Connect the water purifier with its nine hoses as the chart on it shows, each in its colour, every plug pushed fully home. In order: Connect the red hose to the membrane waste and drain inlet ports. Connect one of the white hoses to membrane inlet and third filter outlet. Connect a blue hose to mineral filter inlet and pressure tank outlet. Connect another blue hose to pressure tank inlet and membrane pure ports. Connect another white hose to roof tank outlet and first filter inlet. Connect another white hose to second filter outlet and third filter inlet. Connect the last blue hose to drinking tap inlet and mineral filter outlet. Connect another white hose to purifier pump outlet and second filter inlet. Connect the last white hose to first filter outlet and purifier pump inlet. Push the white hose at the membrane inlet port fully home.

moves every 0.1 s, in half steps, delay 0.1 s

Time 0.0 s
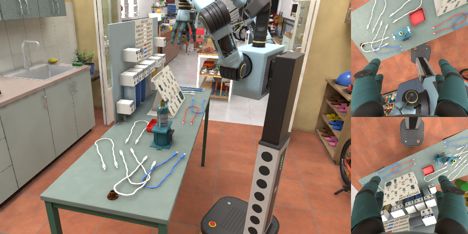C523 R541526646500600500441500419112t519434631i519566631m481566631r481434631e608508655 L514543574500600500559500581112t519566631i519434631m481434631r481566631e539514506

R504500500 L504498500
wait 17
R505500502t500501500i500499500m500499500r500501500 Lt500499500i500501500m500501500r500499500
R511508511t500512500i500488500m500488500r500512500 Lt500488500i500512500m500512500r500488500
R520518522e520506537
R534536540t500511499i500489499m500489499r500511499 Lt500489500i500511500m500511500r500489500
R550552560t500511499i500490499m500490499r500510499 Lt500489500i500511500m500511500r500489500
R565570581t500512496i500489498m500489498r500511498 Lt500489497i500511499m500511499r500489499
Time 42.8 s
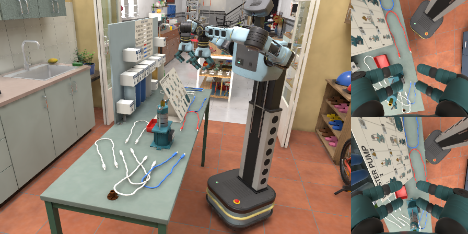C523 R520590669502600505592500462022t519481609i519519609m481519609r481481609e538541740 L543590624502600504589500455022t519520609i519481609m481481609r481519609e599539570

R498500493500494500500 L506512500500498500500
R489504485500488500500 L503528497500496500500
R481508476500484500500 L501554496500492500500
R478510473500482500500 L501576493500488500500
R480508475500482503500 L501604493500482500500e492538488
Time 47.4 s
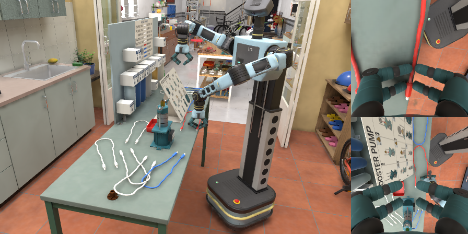C523 R515593663501600505597500477022t519481609i519519609m481519609r481481609e536541734 L543685628500600501600500492002t519516609i519498608m481488607r481512608e587585584

L501500498m500518484
hold
Li500516483
L501492498
L504482501
R502504494 L516470503t500486489
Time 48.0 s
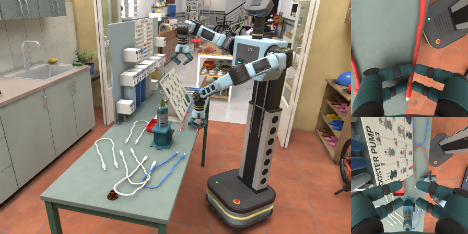C523 R515593663501600505597500477022t519481609i519519609m481519609r481481609e536541734 L543684628500600501600500492000t519515608i519499607m481489606r481511608e587585584

R505510485 L532462509
R506526468 L552460516e498460480
R507540448 L571462521t500486489
R508562426 L581472525
R508580407e478518412 L581482522t500487490m500518485
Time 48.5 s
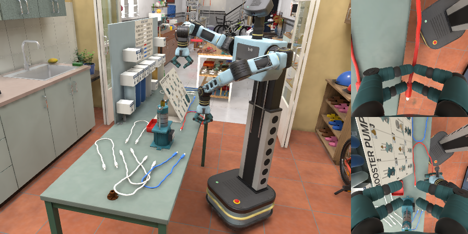C523 R515598657501600505597500477022t519481609i519519609m481519609r481481609e534542730 L552677631499600501600501492000t519513607i519499607m481489606r481511608e587578579

R509596397497502500500e478526400 L568490519i500517483
R509608394497502500500e482536395 L549492513
R510620403e486548396 L529496509
R509628413 L515498505
R507636424497502503500
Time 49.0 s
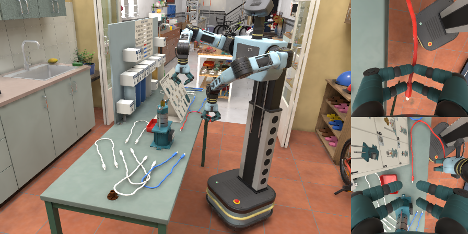C523 R516620636502600506597499476022t519481609i519519609m481519609r481481609e530548709 L563675635500600501600500492000t519513607i519499607m481489606r481511608e588575577

R508640433
R508636441e510576421
R507628448
R507606458
R506584468
